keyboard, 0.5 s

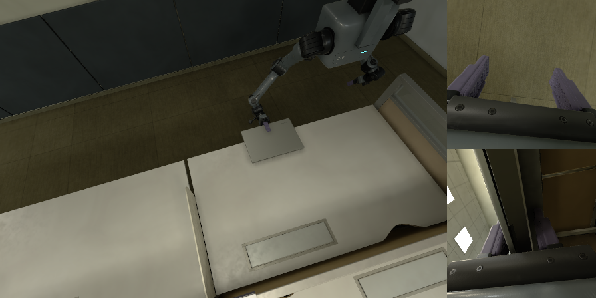R 200 1250 764, 27 -1 -96, 0 100 -1, 38. L 898 1249 1168, -13 85 50, 97 0 25, 94. Base. Camera 2000, -8 89 46, 100 9 0

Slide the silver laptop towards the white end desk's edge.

R> a13 w47
